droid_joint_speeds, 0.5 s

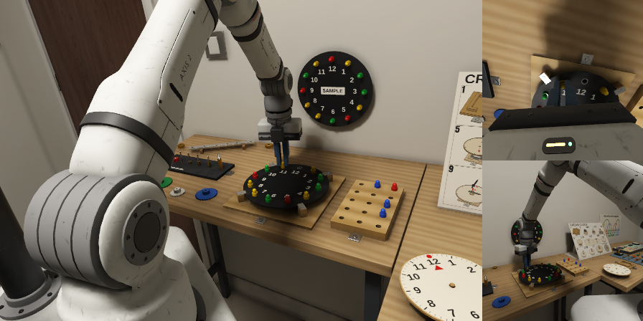R joints -41 48 88 0 43 -5, 519 395 50, 0 0 -100, 72 -70 0, 9. Torso joints 557. Base. Camera 84 -344 475, 35 83 -43, 89 -44 -13

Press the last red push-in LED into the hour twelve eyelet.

[0.00, 0.00, -0.01, 0.00, 0.01, 0.00, 0.79, 0.002, 0.000, 0.000, 0.000]
